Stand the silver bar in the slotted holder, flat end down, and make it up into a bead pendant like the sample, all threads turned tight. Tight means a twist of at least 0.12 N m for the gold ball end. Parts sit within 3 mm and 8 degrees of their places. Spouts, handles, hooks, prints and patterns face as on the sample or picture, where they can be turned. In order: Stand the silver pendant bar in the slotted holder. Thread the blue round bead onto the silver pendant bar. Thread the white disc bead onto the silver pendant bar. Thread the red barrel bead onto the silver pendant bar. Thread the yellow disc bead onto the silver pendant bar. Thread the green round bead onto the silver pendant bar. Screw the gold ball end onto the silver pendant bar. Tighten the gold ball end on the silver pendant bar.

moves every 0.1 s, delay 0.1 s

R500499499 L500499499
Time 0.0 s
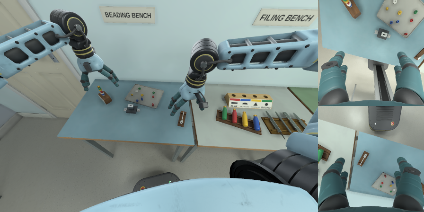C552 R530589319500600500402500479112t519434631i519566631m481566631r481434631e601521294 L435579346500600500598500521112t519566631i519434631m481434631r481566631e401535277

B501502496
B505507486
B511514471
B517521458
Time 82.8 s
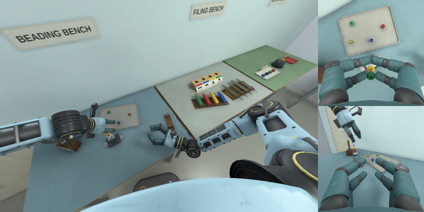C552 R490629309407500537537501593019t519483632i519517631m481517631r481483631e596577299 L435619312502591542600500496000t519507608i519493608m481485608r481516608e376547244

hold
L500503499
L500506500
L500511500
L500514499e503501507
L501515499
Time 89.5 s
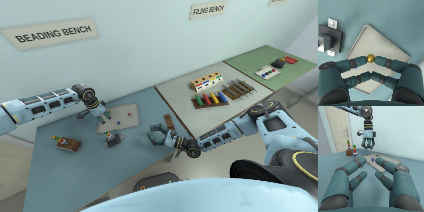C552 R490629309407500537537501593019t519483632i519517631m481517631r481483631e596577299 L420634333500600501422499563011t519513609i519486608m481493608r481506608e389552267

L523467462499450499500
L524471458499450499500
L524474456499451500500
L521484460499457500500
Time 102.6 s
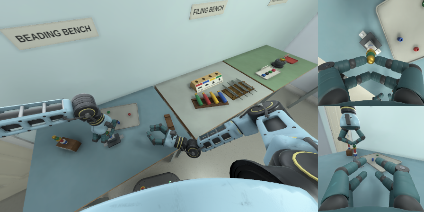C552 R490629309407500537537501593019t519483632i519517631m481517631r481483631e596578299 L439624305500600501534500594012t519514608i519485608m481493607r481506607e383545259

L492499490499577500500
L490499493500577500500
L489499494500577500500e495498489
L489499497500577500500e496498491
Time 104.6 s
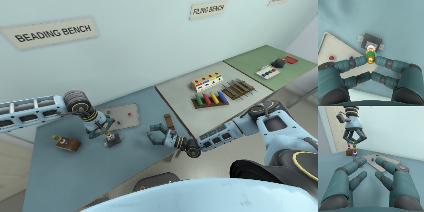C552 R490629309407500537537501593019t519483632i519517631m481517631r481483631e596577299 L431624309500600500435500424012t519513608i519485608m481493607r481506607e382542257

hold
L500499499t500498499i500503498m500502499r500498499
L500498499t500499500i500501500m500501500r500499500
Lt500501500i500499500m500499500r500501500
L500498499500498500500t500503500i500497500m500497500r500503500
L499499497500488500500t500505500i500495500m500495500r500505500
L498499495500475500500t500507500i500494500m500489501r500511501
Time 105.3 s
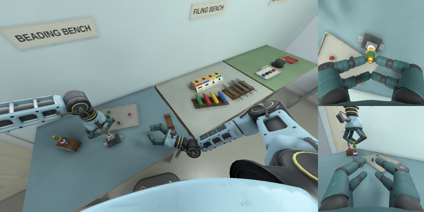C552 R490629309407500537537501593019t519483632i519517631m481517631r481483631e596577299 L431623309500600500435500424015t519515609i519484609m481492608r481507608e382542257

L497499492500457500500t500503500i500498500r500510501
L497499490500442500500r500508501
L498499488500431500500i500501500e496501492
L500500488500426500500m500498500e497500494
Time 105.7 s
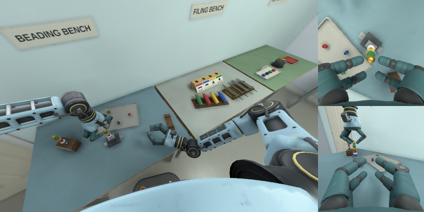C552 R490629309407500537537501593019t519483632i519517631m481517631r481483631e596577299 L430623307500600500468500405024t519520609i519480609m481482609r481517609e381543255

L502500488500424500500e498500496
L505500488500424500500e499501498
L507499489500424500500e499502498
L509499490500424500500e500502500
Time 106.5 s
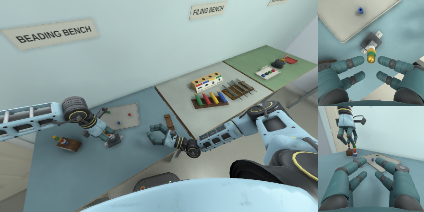C552 R490630309407500537537501593019t519483632i519517631m481517631r481483631e596578299 L433624302500600500597500475023t519520609i519480609m481481609r481519609e380544253

L512499502500423500500
L511499505500423500500
L510499507501423500500
L508500508501424500500e506501511
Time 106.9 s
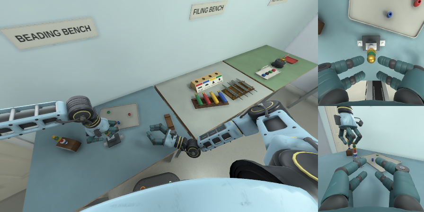C552 R490629309407500537537501593019t519483632i519517631m481517631r481483631e596577299 L437623302500600500583500555023t519520609i519480609m481481609r481519609e381544256

L506500510501424500500e506499511
L503499511500424500500e506499510
L500499511500423500500e504500507
L498499511500423500500e503501505
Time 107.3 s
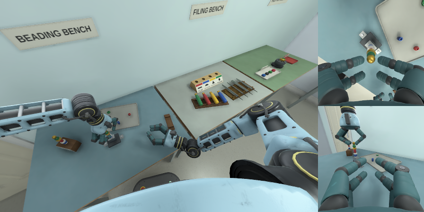C552 R490629309407500537537501593019t519483632i519517631m481517631r481483631e596577299 L439624305500600500515500599023t519520609i519480609m481481609r481519609e383544259

L496499510501423500500e502502503
L494499509501423500500e501502502
L492499507501424500500e499502499
L490500505500424500500e499500498
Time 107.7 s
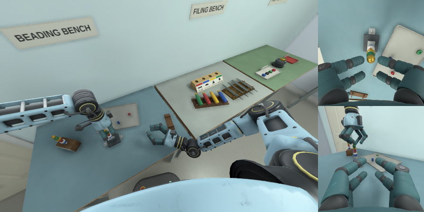C552 R490629309407500537537501593019t519483632i519517631m481517631r481483631e596577299 L438623309500600500437500577023t519520609i519480609m481481609r481519609e384544260

L489500503500423500500
L488499501500425500500
L490499500501435500500
L492499499501448500500
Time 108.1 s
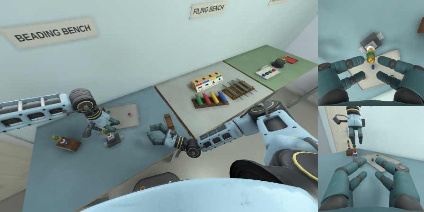C552 R490629309407500537537501593019t519483632i519517631m481517631r481483631e597577299 L435623311500600500400500505023t519520609i519480609m481481609r481519609e383544259

L495500498500467500500
L497500498500482500500
hold
hold
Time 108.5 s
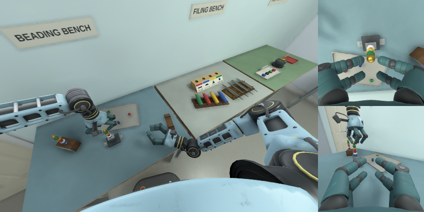C552 R490628309407500537537501593019t519483632i519517631m481517631r481483631e597577299 L433623310500600500408500461023t519520609i519480609m481481609r481519609e382545258

hold
L501499499
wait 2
L501501499t500495500i500505500m500505500r500495500
L501502499
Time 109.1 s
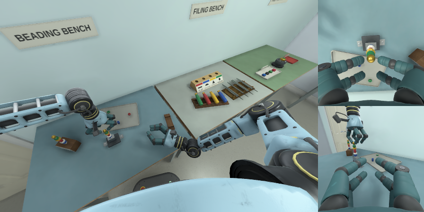C552 R490628309407500537537501593019t519483632i519517631m481517631r481483631e597577299 L433623310500600500409500459023t519519609i519480609m481481609r481519609e382545257

Lt500495500r500495500
Lt500495500i500505500m500505500r500495500
Lt500499500m500505500r500495500
Lt500501500i500499500r500495500
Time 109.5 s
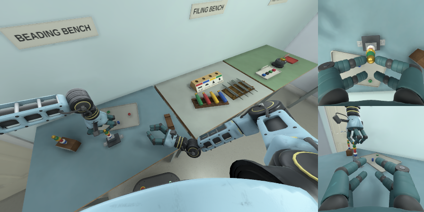C552 R490628309407500537537501593019t519483632i519517631m481517631r481483631e597577299 L433623310500600500409500459012t519513609i519485609m481486609r481513609e382545258

Lm500505500r500495500
Lm500505501r500495500
Lr500495500
L500500499500502500500m500505500
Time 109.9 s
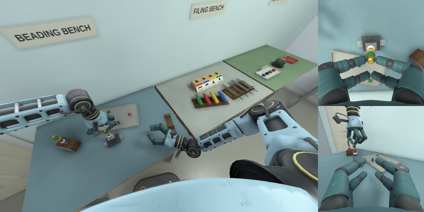C552 R490628309407500537537501593019t519483632i519517631m481517631r481483631e597577299 L433623310500600500409500459015t519515609i519484609m481492609r481507609e382545258

L502500500500512500500t500498499i500503499m500501498r500499498
L504500500500525500500t500497498i500505497m500503496r500497496
L507500500500543500500e504497507
L510500500500559500500t500497499i500505498m500504497r500496497
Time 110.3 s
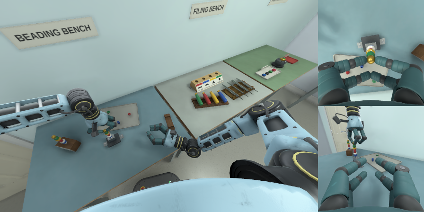C552 R490628309407500537537501593019t519483632i519517631m481517631r481483631e597577299 L433623311500600500404500474012t519514608i519486608m481493608r481506608e382546258

L511500498500569500500
L512500496500574500500
L511499493500576500500
L510500492500576500500e502497503
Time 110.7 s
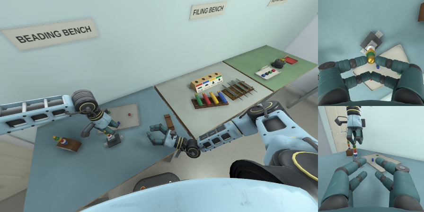C552 R490630309407500537537501593019t519483632i519517631m481517631r481483631e596578299 L437625310500600500411500545011t519514608i519486608m481494608r481506608e383546260

L508500490500577500500e501496501
L506500489500577500500e500496500
L503499487500577500500e499498497
L501500487500576500500e497497495
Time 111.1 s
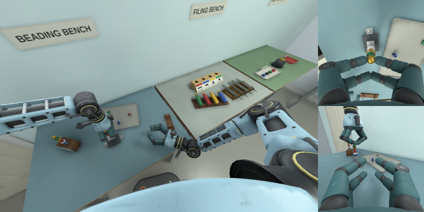C552 R490629309407500537537501593019t519483632i519517631m481517631r481483631e596578299 L439624307500600500474500596011t519514609i519486608m481494608r481506608e384545261

L498500487500576500500
L496500488500576500500
L494500489500577500500
L492500490500577500500
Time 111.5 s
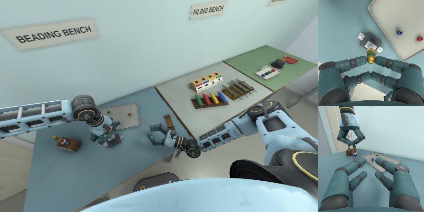C552 R490630309407500537537501593019t519483632i519517631m481517631r481483631e596578299 L439625304500600500553500585011t519513609i519486608m481494608r481506608e383545259

L490500492500577500500e495497489
L489500495499577500500
L488499497499577500500
L488499500499577500500
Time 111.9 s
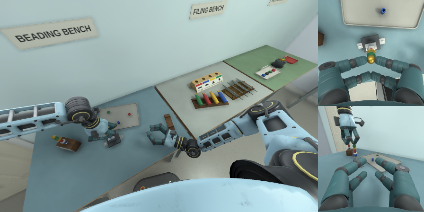C552 R490629309407500537537501593019t519483632i519517631m481517631r481483631e596577299 L435624302500600500599500517011t519513609i519486608m481494608r481506608e381543255

L489500502500577500500e497498494
L490500505500577500500e498497497
L491500507500577500500e499497499
L493500508500577500500e500498501
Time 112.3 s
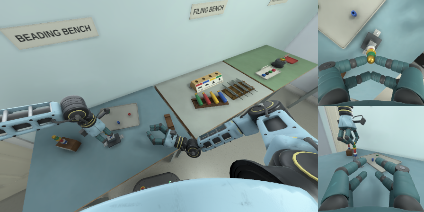C552 R490629309407500537537501593019t519483632i519517631m481517631r481483631e596577299 L432624303500600500579500438011t519513609i519486608m481494608r481506608e380543253

L495500510500577500500e503498506
L497499510500577500500e503499506
L499499511500576500500e504498508
L501500511500575500500e505498510
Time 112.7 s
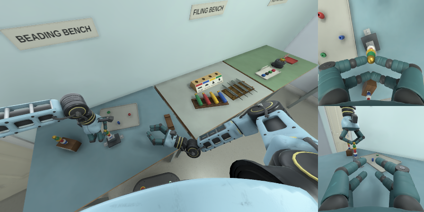C552 R490629309407500537537501593019t519483632i519517631m481517631r481483631e596577299 L430624306500600500507500400011t519513609i519486608m481494608r481506608e380543254

L503500509500565500500
L504500507500552500500
L503499504501533500500
L502499501501518500500
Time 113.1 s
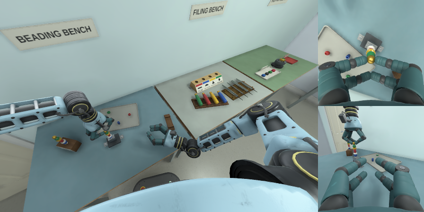C552 R490630309407500537537501593019t519483632i519517631m481517631r481483631e596577299 L431625309500600500442500418011t519513609i519486609m481494608r481506608e382543256

hold
hold
hold
hold
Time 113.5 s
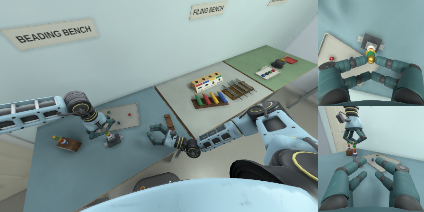C552 R490630309407500537537501593019t519483632i519517631m481517631r481483631e596578299 L431625309500600500434500425011t519513609i519486609m481494608r481506608e382543257

L500499499i500503499m500503499r500497499
L500498499t500499500i500501500m500501500r500499500
Lt500501500i500499500m500499500r500501500
L500499499500498500500t500503500i500497500m500497500r500503500
L499499498500489500500t500505499i500495499m500495499r500505499
L498499496500476500500t500507500i500493499m500489500r500512500
L497499493500458500500t500503500i500497500
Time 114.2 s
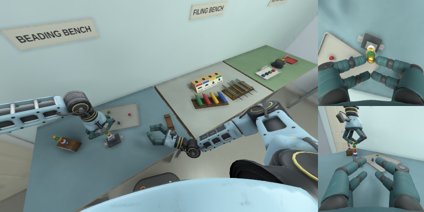C552 R490630309407500537537501593019t519483632i519517631m481517631r481483631e596577299 L431624309500600500436500423017t519516609i519483609m481491608r481508608e382543256

L497499490500442500500r500508501e497499493
L498500488500432500500
L500499488500428500500m500498500
L502499488500426500500
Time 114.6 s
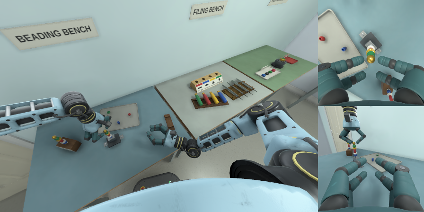C552 R490629309407500537537501593019t519483632i519517631m481517631r481483631e596577299 L430624307500600500485500401023t519519609i519480609m481482609r481518609e381542254

L504499488500425500500
L507500489500425500500e500500500
L509499490500425500500
L510499493500425500500
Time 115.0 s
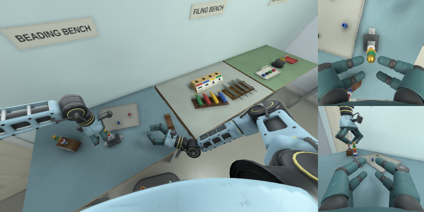C552 R490629309407500537537501593019t519483632i519517631m481517631r481483631e596577299 L431623303500600500561500421023t519519609i519480609m481481609r481519609e380543252

L511499495500425500500
L512499497500425500500e504500508
L512500499500425500500e505499510
L512499501500425500500
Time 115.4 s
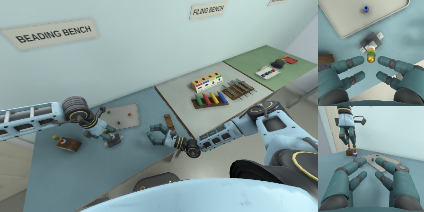C552 R490630309407500537537501593019t519483632i519517631m481517631r481483631e596577299 L434624302500600500600500490023t519519609i519480609m481481609r481519609e380544254

L511499504501425500500
L510499506501425500500
L508499508501425500500e506501511
L506500509500425500500e506501511
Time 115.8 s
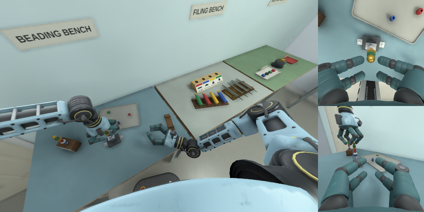C552 R490629309407500537537501593019t519483632i519517631m481517631r481483631e596577299 L438624303500600500575500566023t519519609i519480609m481481609r481519609e382544257

L504499510500425500500e506500510
L502499511500425500500e505500508
L499499511500425500500e504501507
L497499510500425500500e503501505
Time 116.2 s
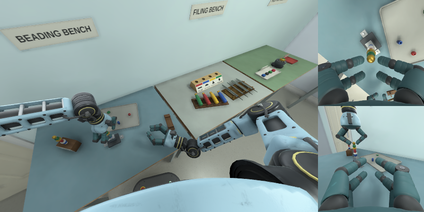C552 R490629309407500537537501593019t519483632i519517631m481517631r481483631e596577299 L439623306500600500503500600023t519519609i519480609m481481609r481519609e383544260

L495499509501425500500e501501502
L493500508501425500500e500501500
L491499507501427500500
L491499505500436500500
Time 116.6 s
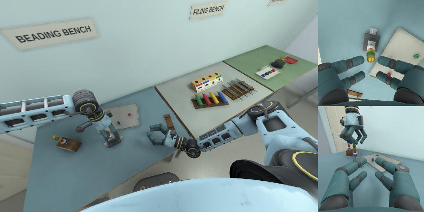C552 R490629309407500537537501593019t519483632i519517631m481517631r481483631e596577299 L438623309500600500429500571023t519519609i519480609m481481609r481519609e384544261

L492499503500449500500
L495499501500467500500
hold
L500500499
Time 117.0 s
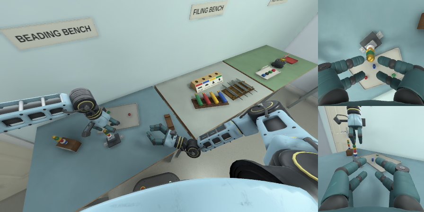C552 R490629309407500537537501593019t519483632i519517631m481517631r481483631e596577299 L435623311500600500402500518023t519519609i519480609m481481609r481519609e383545260

hold
hold
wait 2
L500501499t500495500i500505500m500505500r500495500
L501502498
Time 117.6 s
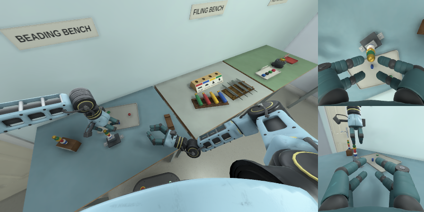C552 R490629309407500537537501593019t519483632i519517631m481517631r481483631e596577299 L435623311500600500401500512023t519519609i519480609m481481609r481519609e383545260

Li500505500r500495500
Lt500495500i500505500m500505500r500495500
Li500505500m500505500r500495500
Lt500501500i500499500r500495500
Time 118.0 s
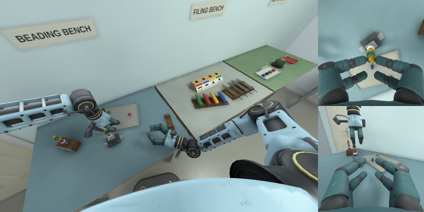C552 R490629309407500537537501593019t519483632i519517631m481517631r481483631e596577299 L435624311500600500401500512013t519514609i519485609m481486609r481514609e383545260

Li500499499m500505500r500495500
Lm500505500r500495500
Lm500505500r500495500
L500500499500502500500m500505500
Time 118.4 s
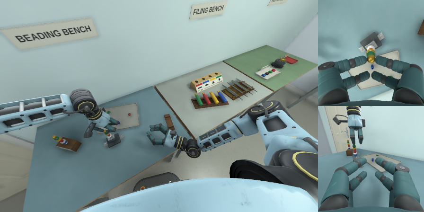C552 R490629309407500537537501593019t519483632i519517631m481517631r481483631e596577299 L435624311500600500401500512014t519515609i519485609m481491609r481508609e383545260

L502500499500511500500t500495497i500509495m500507495r500493494
L504500498500523500500t500489492i500517488m500514487r500486486
L507499497500541500500t500486488i500521481m500518479r500481478
L508499495500556500500i500518483m500517481r500482481e503496504
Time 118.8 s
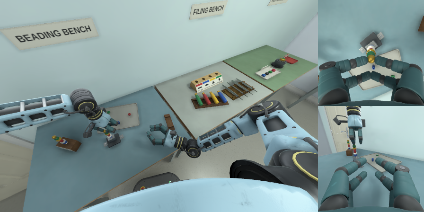C552 R490629309407500537537501593019t519483632i519517631m481517631r481483631e596577299 L436624311500600500402500521009t519513607i519488607m481494608r481505608e383545260

L509499493500566500500t500487490i500518483m500518482r500482482
L508499491500571500500t500488492i500518485m500517484
L506500489500572500500t500490494i500515488m500515486r500484486
L504500488500573500500t500492495i500513490m500513489r500487488e499498498
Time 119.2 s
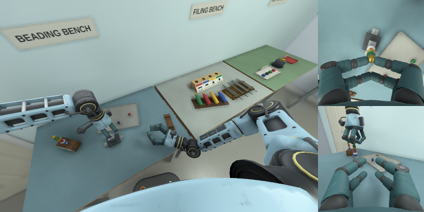C552 R490629309407500537537501593019t519483632i519517631m481517631r481483631e596577299 L438624309500600500435500576006t519512606i519489607m481495607r481504607e384544261

L502500487500573500500t500493497i500510493m500511492r500489492e498496496
L500500488500573500500t500495498i500508495m500508494r500491494
L498500488500573500500t500497499i500505497m500506496r500494496
L496500488500573500500
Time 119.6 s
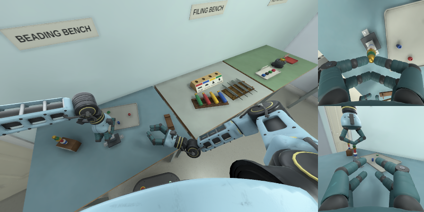C552 R490629309407500537537501593019t519483632i519517631m481517631r481483631e596577299 L439624306500600500509500600008t519512608i519489608m481495608r481505608e383544260

L494500489500573500500
L492500491499573500500t500495498i500507495m500507495r500493495e495498491
L491500493499574500500t500495497i500508494m500508494r500492494e495497491
L490500495499574500500t500494496i500509494r500491493e495497491
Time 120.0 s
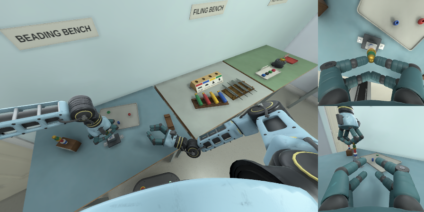C552 R490629309407500537537501593019t519483632i519517631m481517631r481483631e596577299 L438624302500600500577500564009t519513608i519488608m481494608r481505608e382544256

L489500497500574500500i500510493m500509493e496498491
L489500499500573500500t500494496r500490492
L489500502500573500500t500493496i500511493m500510492
L490500504500573500500
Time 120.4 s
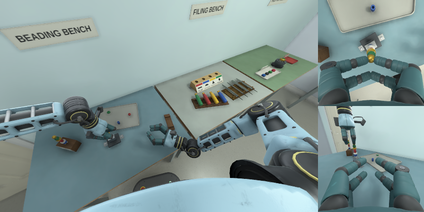C552 R490629309407500537537501593019t519483632i519517631m481517631r481483631e596577299 L434623301500600500599500489008t519512608i519488608m481494608r481505608e380543254

L491500506500574500500e501498501
L492500508500574500500
L494500509500574500500t500495497i500510493m500509493r500491493
L496501510500573501500t500497499i500507496m500506496r500494496
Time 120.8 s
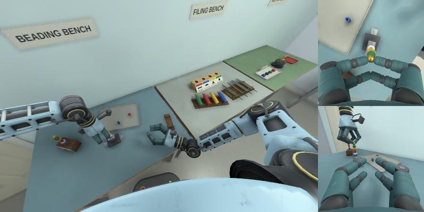C552 R490629309407500537537501593019t519483632i519517631m481517631r481483631e596577299 L431624303500600500561500421007t519512607i519488608m481494608r481505608e380543253

L499500510500573501500t500499500i500503498m500503498r500497498
L501500510500572501500e506497511
L502501509500563500500
L503500507500550500500
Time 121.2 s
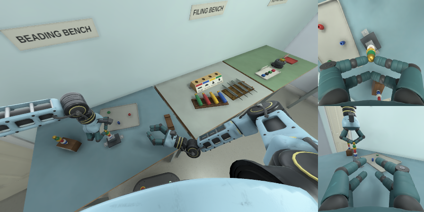C552 R490630309407500537537501593019t519483632i519517631m481517631r481483631e596578299 L430624307500600500487500401009t519512608i519487608m481494609r481505609e381543254

L502500504500533500500t500497499i500506497m500505497r500495497
L502500501i500506497m500506496r500494496
Lt500496498
Li500506496m500507495r500493495
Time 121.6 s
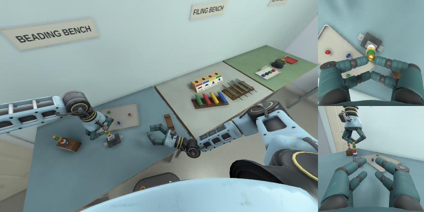C552 R490629309407500537537501593019t519483632i519517631m481517631r481483631e596577299 L431624309500600500446500416008t519512608i519488608m481494609r481505609e382542256

Lt500496497i500507496
Lt500495497m500508494r500492494
Lt500496498i500506497m500506496r500494496
Lt500499500i500502499m500502499r500498499
Lt500501500i500499500m500499500r500501500
Lt500504500i500497500m500497500r500503500
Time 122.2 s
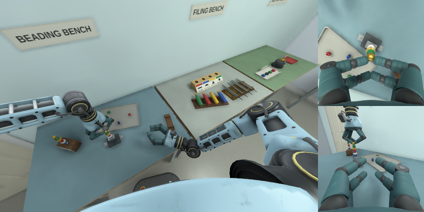C552 R490629309407500537537501593019t519483632i519517631m481517631r481483631e596577299 L431624309500600500444500417008t519512608i519488608m481494609r481506609e382542256

Lt500505500i500495500m500495500r500505500
Lt500509501i500491501m500489500r500512500
Lt500504501
Li500498501
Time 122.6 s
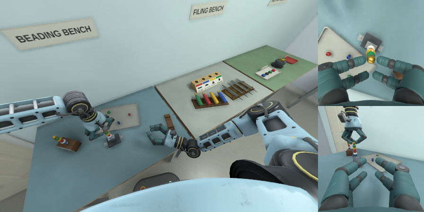C552 R490629309407500537537501593019t519483632i519517631m481517631r481483631e596577299 L431624309500600500444500417022t519519609i519482608m481486609r481513609e382543256

L500498499t500499500
L500492499m500498500
L500484499
L496472497500498500500
